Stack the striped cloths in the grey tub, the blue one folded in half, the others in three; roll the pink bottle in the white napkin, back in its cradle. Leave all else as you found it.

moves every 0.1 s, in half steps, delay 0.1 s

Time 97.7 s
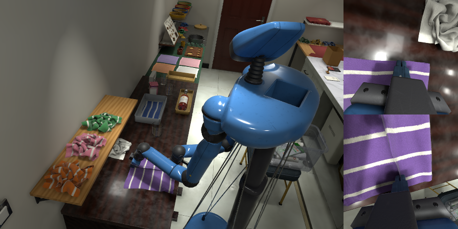C535 R519812531490596525515477596002e599762546 L455811537467590527520479596002e540762475

R498494494497500502528 L499496493498500497528
R498494491496500501500 L498494491495498497500
R498494488494500499535 L498492491495498497538
R499494486493500501500 L497494487493498498500
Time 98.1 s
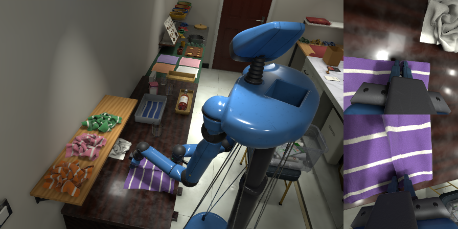C535 R519811529489597522515479597027e599762546 L455810536469592525519481596018e539762475

R498494484490498503516 L496496483490498500525
R498494481488498502500 L498494481488496502500
R498494478488498502500 L498494478488496502500
R497492474488498502500 L497492474488496502500
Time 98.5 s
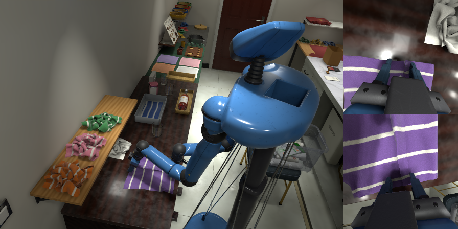C535 R518810525488598515514487598050e599762546 L454809532468593517517488598050e538762476

R498490471487498503500 L498490471488494502500
R496488473487498503500 L498488471488494502500
R497486477488498502500 L497486477488496502500
R498480481490498500500 L498480481490498500500
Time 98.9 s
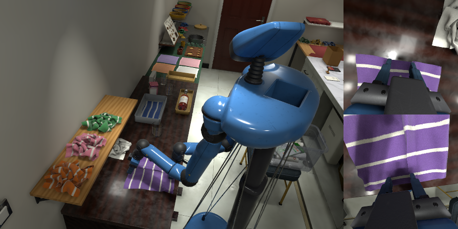C535 R517807519486599505513496599050e599762546 L454807526467594508513497599050e538762476

R499476486492500499500 L499474486493498501500
R498472488493500501500 L498472488494498502500
R497468490494500502500 L498470491494498502500
R499472493496500501500 L499472493496498501500
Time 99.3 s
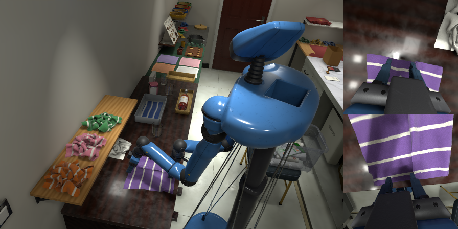C535 R517802516486599499512503599050e598762545 L453801523465594502512502599050e538761476

R501480494 L501478494497498500500
R500490497
R500496500
hold
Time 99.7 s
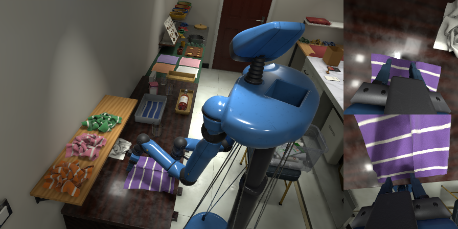C535 R517798515486599498512504599050e597761545 L453797522465594500511504599050e537761477

L500498500
R501500502500498500492 L501498502499500498491
R499502508499498498500 L503502510499500496500
R498504517498500497483 L508506519498500491483
R497508525 L511508527498500488500
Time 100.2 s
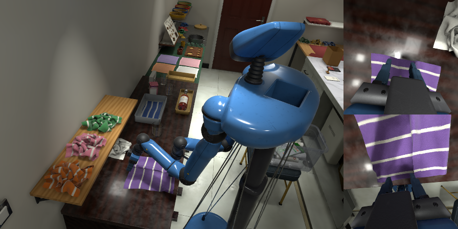C535 R517798516486599497511504599050e597761545 L453797523467594500511504599050e536761478

R497510531500500497475 L513510536497500487474
R498510532499500496500 L514510537498500484500
R498508532499500496491 L514510537498500484492
R498510532499498496500 L514512537498500484500
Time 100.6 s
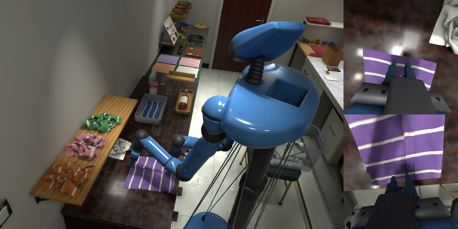C535 R516800523489599496512505599018e597761547 L456800531478598498511505599018e530758484

R497512531499500496493 L515512534499500486493
R497512525499500496500 L511512527498500488500
R498512520 L510512522498500491500
R498514514 L508514517499500493500
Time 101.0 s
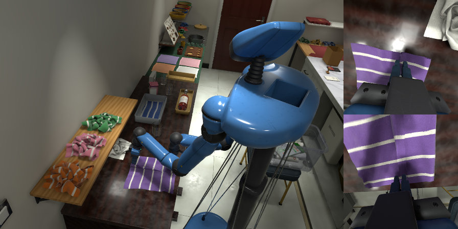C535 R515803530492600495511506599008e596761549 L459803538488599496512506599009e526756489

R500516510500500497500 L507516512
R500518510 L505518509500500497500
R499520508 L505520509
R499520508 L505520509
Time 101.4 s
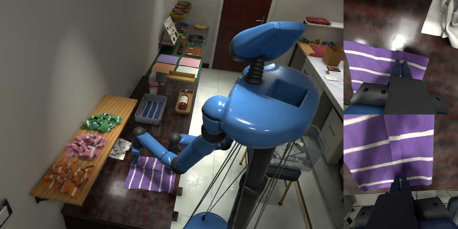C535 R515806532494600495511506599008e596761549 L460806540491599495512506599009e525755490

R499518508 L503518507500500497500
R499514506 L504514505
R500510503499500498500 L502510503
R501506502 L501506502
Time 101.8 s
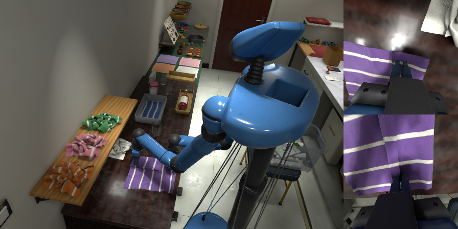C535 R515810533494600495511506599008e597762549 L461810542493600495512505599009e525754491

R500502500
hold
hold
L500500500
R500502500 L500504500
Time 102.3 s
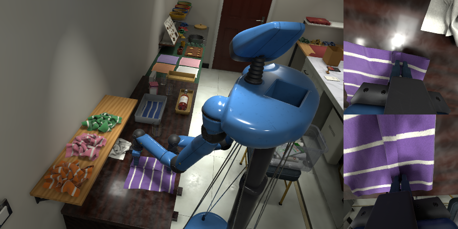C535 R515811534494600495511506599008e596761549 L461811542493600496512505599009e525754491

R500506500 L503506500
L503502500
hold
hold
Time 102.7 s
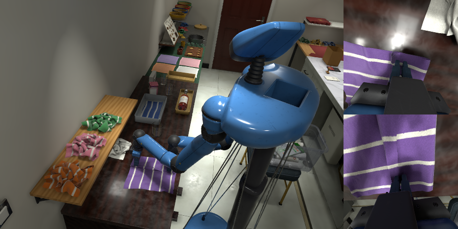C535 R515812534494600495511506599008e596762549 L461812542493600495512505599009e525755491

L500500500
R500500500 L500502500
R500502500
L500500500500500500497
L500500500
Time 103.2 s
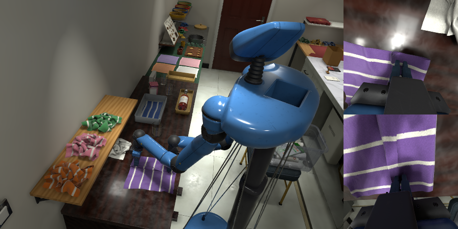C535 R515812534494600495511506599008e596762549 L461812542493600495512505599009e525755491

hold
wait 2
L500500500500500500507
hold
hold
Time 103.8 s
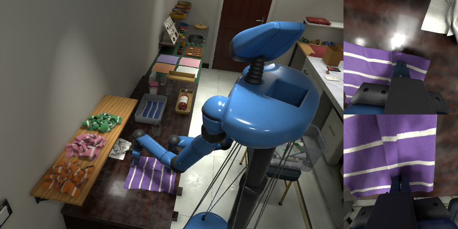C535 R515812534494600495511506599008e596762549 L461812542493600495512505599002e525754491

hold
hold
hold
R500500500500500500508 L500500500500500500506
R500502500 L500502500
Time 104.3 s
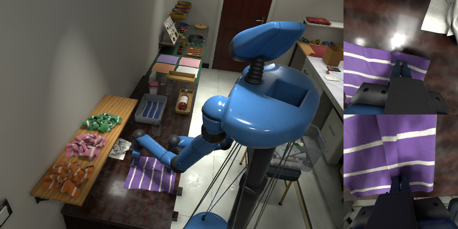C535 R515812534494600495511506599008e596762549 L461812542493600495512505599008e525754491

hold
hold
R501502502
hold
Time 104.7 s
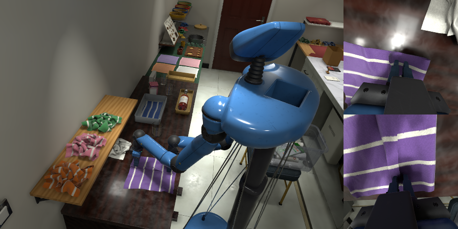C535 R515813534494600495511506599016e596761549 L461812542493600495512505599014e525754491

hold
hold
L502502499
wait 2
L499500498
hold
L500502500
hold
R500504500
R500502500
hold
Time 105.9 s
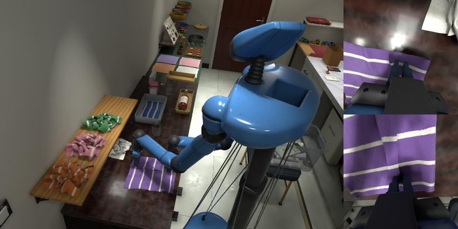C535 R515813534494600495511506599016e596761550 L461813542493600496512505599014e525754491

hold
hold
hold
R500504500
hold
R500502500
hold
L500504500
L500502500
hold
hold
hold
hold
R500504500
hold
R500502500
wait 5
R500504500
hold
hold
R500502500
hold
hold
hold
hold
R500504500
hold
hold
R500502500500500500506 L500504500500500500507
R502502499 L499502498
R500502497501500502513 L499502496500500500514
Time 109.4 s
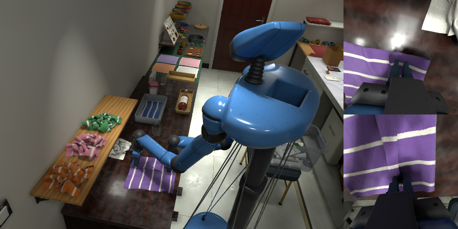C535 R515813534494600495511506599016e596761549 L461813542493600496512505599013e525754491

R501502494 L499502493
R498502491502500499516 L498504491500500500520
R498502491 L498504491503500500500
R498502491502500499506 L498504488503500500506
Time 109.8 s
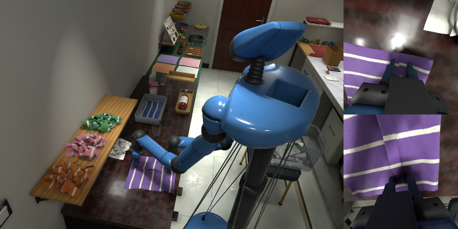C535 R514813532494600496511504599035e596761549 L461813541493600496512505599034e525755490

R498502488503502500500 L497504487
R498502488503502500507 L497502487500500500507
R498502488 L499502486
R497502490500500500506 L498502488502500499507
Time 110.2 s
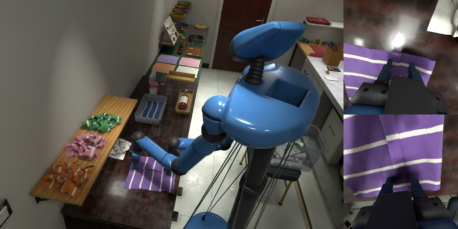C535 R514813530495600499512502599048e595761548 L461813538493600498512503599047e526756488

R497502490 L498502488
R497502490501500502506 L497502490500500500506
R498500491 L498502491
R499500493 L498502494
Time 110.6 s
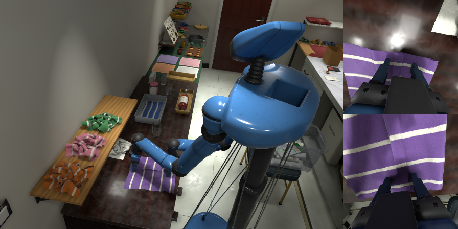C535 R514813529494600500512501599060e595761547 L461813536493600499512502599060e527756487

R498498494 L498502494
R498500494 L498502494
hold
R499502498 L499502496
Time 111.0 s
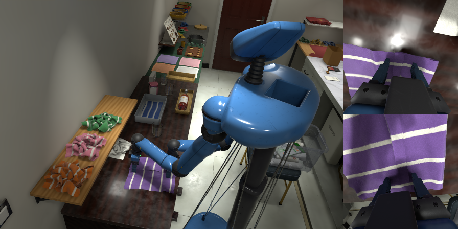C535 R514813527494600500512501599060e594761547 L460813535493600499512502599060e527757486

hold
hold
hold
R500490500 L500490500
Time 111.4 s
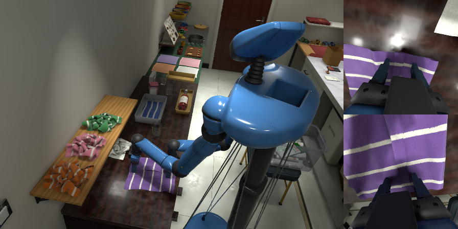C535 R514813527494600500512501599060e594761547 L460813535493600499512502599060e527757486

R500478503 L498478501
R501472507 L498472504
R502472509500500500495 L499472508501500502495
R504478512 L500478510
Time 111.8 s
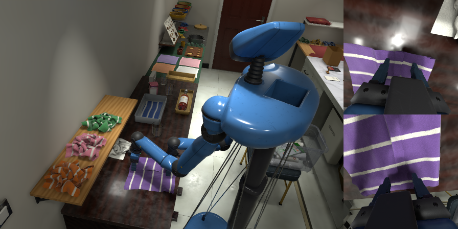C535 R514807528494600499512501599060e594761547 L460808536493600499512502599060e527756487

R507486515500500500490 L498486514501500502490
R507490522500498500500 L499490521500500503500
R510492528501498502495 L500490526501498504495
R512492534 L500492528502498506500
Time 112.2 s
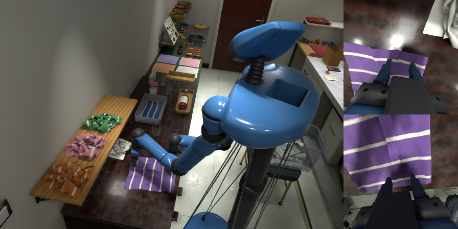C535 R515805533494600500511501599045e596761549 L460805540491600499511502599045e526756489

R514492537501498502495 L501492530502498506495
R513492538501498504500 L502492532502498506500
R513494536501498504495 L501494533502498506495
R512496534501498502500 L500496528502498506500
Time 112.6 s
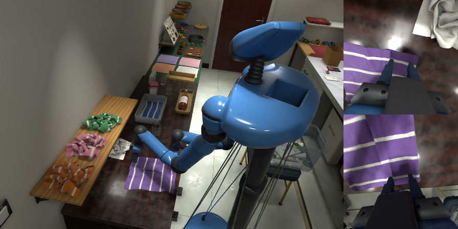C535 R518803540492600500510501599035e600762550 L460803546487599501510501599035e526755491

R511496532501498502495 L501496527502500506495
R510498525501498502500 L502496522501500504500
R507498518 L500496516500498503500
R505498509
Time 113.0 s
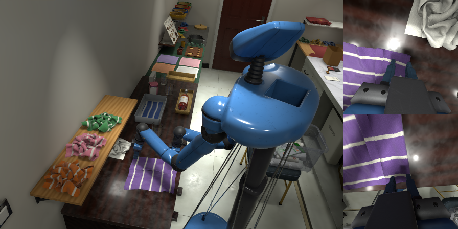C535 R520803547490600500509501600030e603763552 L460803551483599501509500600030e526754494

hold
hold
hold
R501508502 L501508504499500498500
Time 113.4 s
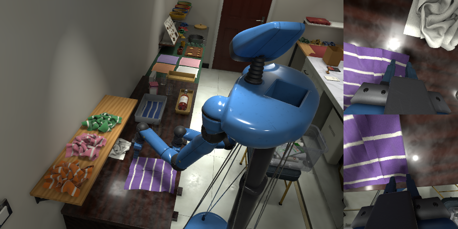C535 R521803547490600500509500600030e604763552 L460803552483598501509500600030e525754494

R502516506497500500500 L501516507498500497500
R506522511496500498500 L500522510496500495500
R509526511495500497500 L499524511495500494500
R507526509495498497500 L498524514495500494500
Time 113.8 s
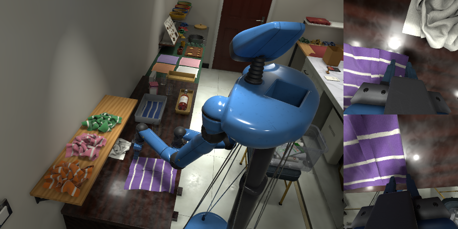C535 R521806549491600498509502600030e605763552 L460807554486599499509502600030e524752496

R506524511495498497500 L499524511495500494500
R506522508 L499520508496500495500
R504516505499500498500 L501516507498500497500
R502508503
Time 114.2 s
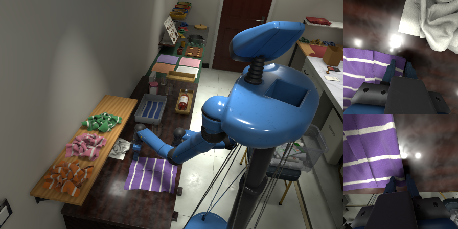C535 R523812551494600495508506600030e606763553 L459812556490599495509506599030e520749501

hold
hold
hold
R502502499 L500502500
R502504499 L500504500
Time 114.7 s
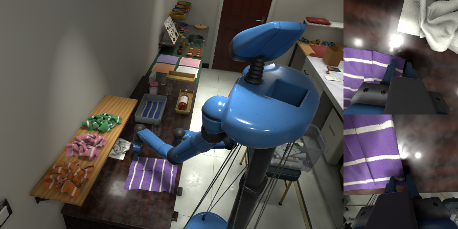C535 R523812551494600495508506600030e606763553 L460812556490599495509506599030e520749501

R502506499 L500504500
R500506500
hold
L500502500
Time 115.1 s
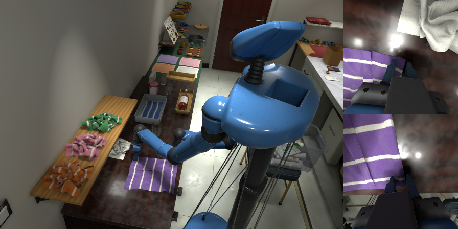C535 R523813551494600495508506600030e606763553 L460813556490599495509506599030e520748501

hold
L498504501
R500504500500500500495 L498504501499500498495
hold
R500504500
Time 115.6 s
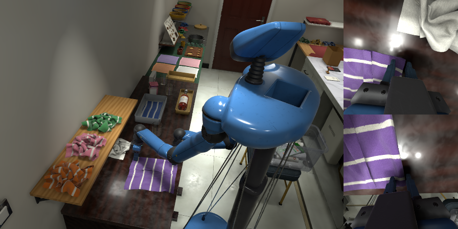C535 R523813551494600495508506600030e606763553 L460813556491599495509506599030e519748502

hold
L499502498
R500506500500500500497
hold
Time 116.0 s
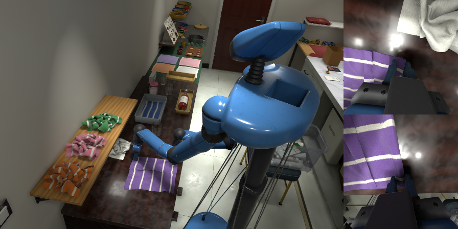C535 R523813551494600494508506599023e606763553 L460813556491599495509506599025e519748501

R501504502 L500504500
R500504500500500500496 L499504498500500500493
L499504496
R499506496502500499494 L498504494500498500490
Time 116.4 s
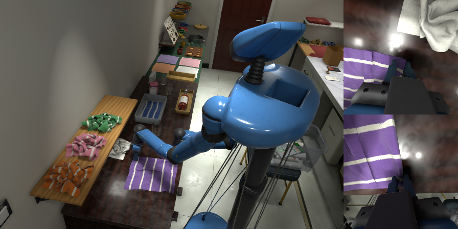C535 R523813551494600494508506599019e606763553 L460813556491599495509506599024e520748501

R499504493 L499504496
R499504493500500500495 L499504496500500500494
R501506494 L499504493
R501506494500500500496 L498506491500500500497
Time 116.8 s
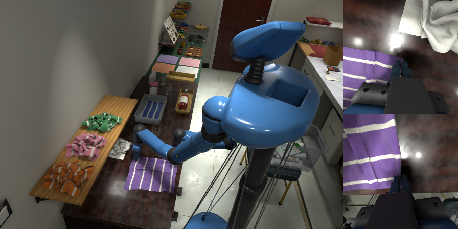C535 R523813550494600495508506600010e606763553 L459813556491599495508506599010e520749501

R501506494 L499506493
R501510494 L499506493
R501508494 L498506491
R502508493 L498506491
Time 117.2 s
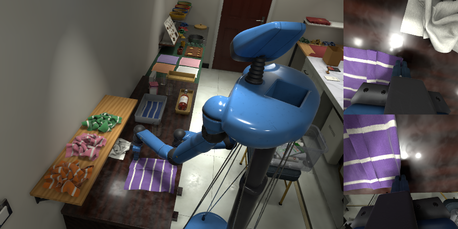C535 R523812549493600495508506600004e606763553 L459813554490599495508505600006e520749500

R503508495 L499506493
R502506496
L499504496
hold
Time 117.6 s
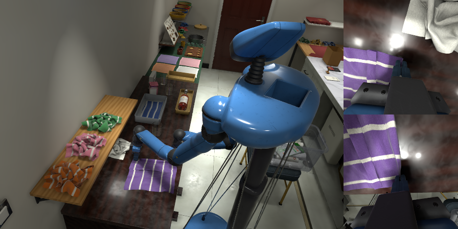C535 R522812548493600495508506600003e606763552 L459813554491599495508505600005e520750499

hold
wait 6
R501498502503498498500 L499498496502498499500
R501492504505496496500 L497490493506496498500
R498484504506496495500 L494482492509496495500
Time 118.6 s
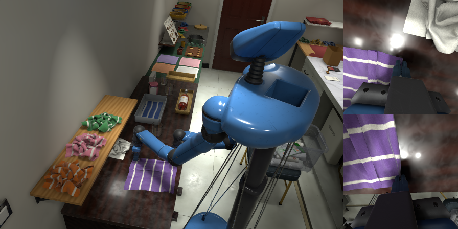C535 R523812548494600496507505600003e605763552 L459812553491600495508505600005e520750499

R497478505509494495500 L495476491509494493495
R496474508511492494500 L495474491509492493500
R496472508511492494500 L494472489511492494500
R496472508512492496500 L494470489512492496500
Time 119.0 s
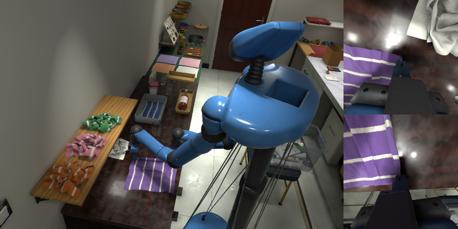C535 R522807550498600502503498600003e602763552 L458808551496600502503498600004e520751496

R496474508513492497500 L496470488512492496500
R495472509512490498500 L496470488512490496500
R493472511512490498500 L496472488510488497500
R493472513510488500500 L496472488510488500500
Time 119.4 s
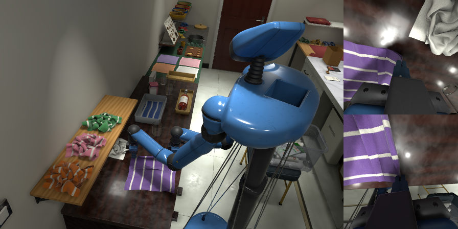C535 R521801552500599511496489599003e598762551 L457801549499599511496489599003e520752492

R491474515511488501500 L494472489510488503500
R488474517512486503500 L496472488511486504500
R486472521511484504500 L496474485511484504500
R485472522511482504500 L495474484512482503500
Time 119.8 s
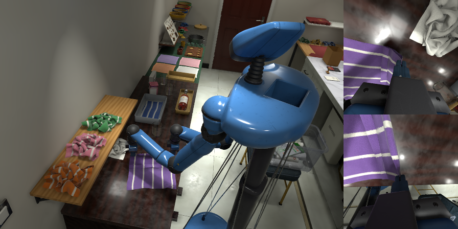C535 R519795555497598519487481597003e596762551 L456795546496598519487481597003e521754489

R483472524512482503500 L493472485512480503500
R480472526514480504500 L493472485511480504500
R480470529512480506500 L495472484512480506500
R480470529512480506500 L495472484514478504500
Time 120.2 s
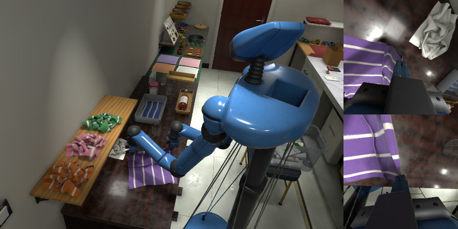C535 R515789560491596527474471592003e595761551 L454789542490596526474472592003e524756485

R478470530514478504500 L496470485514478504500
R477470529514478504500 L496470485512478506500
R475470530512478506500 L496468485512478506500
R475468530512478506500 L496470485511478504500
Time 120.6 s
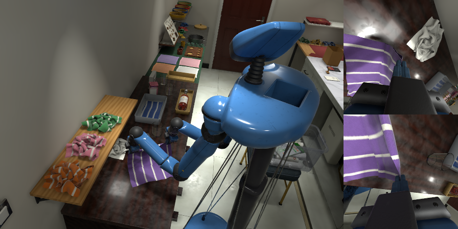C535 R510782567482592534460462584003e593761551 L453782539481592533460462583003e528758481

R477468529512478506500 L496470488511478504500
R478468527512480506500 L497468490512480506500
R477466526511482507500 L500466490511482507500
R477466523509482505500 L498466491509482505500
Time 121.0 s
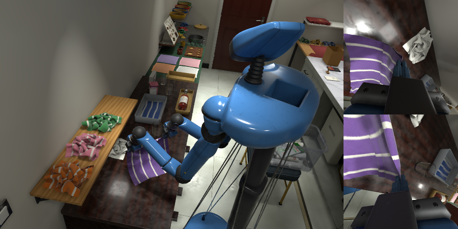C535 R504776573473588538449453572003e592760552 L453775536472588538449453572003e531760478

R479466522509482505500 L499468493509482505500
R478464520509484505500 L501466494509484505500
R478462520508484507500 L500462497507484505500
R477458519508484507500 L502458499507484505500
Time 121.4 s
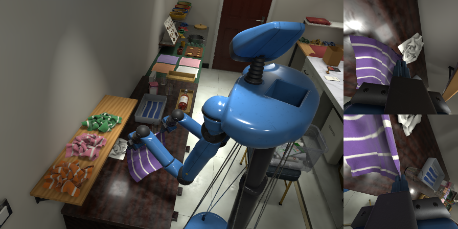C535 R499768578464584540442446561003e589760553 L453768534463584539443446562003e533760477

R475456520508484507500 L502454499508484507500
R474452518506484508500 L503452498507482509500
R474450518505484509500 L503450498506482508500
R474450518505484509500 L503450498506484508500
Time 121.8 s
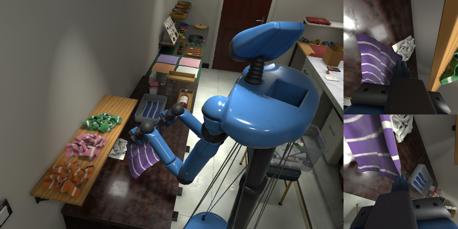C535 R493757583453579538438439550003e584758555 L453757534452579538438439549003e533760478

R473448517506484508500 L502448499505484509500
R473448517506484508500 L502450499505484509500
R473448517505484509500 L503450498505484509500
R475450517505484509500 L503448498505484509500
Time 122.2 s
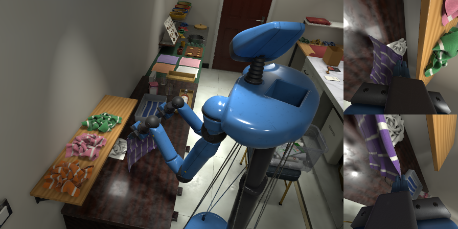C535 R487747586445575536437434541003e579756557 L454747534444575535437434541003e532759480

R474450516505484509500 L504450499503484507500
R476452514505486509500 L502454499503484507500
R477454513503488507500 L502454499503486507500
R479458512503488507500 L502458499503488507500
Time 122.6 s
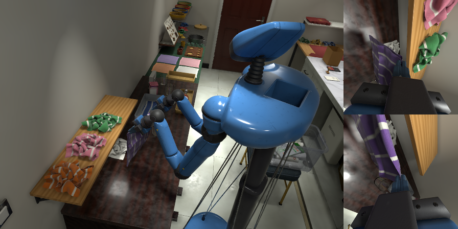C535 R482736590436570531437429531003e573753561 L454736533436570530437429531003e530758485

R480462511502488506500 L503462500503488507500
R482464509502490506500 L502464499504490505500
R485468510502490506500 L503468500504492505500
R488476507502492503500 L502474499501492504500
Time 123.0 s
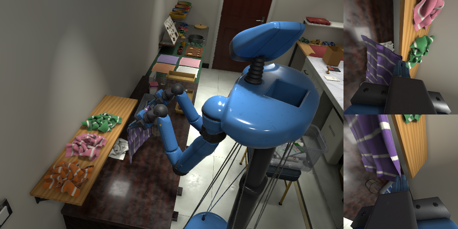C535 R477727592430566527438425524003e568749564 L455727533430567526438425524003e527756489

R489480506502494503500 L502480499501494504500
R494488502 L502488499501496502500
R500496500
hold
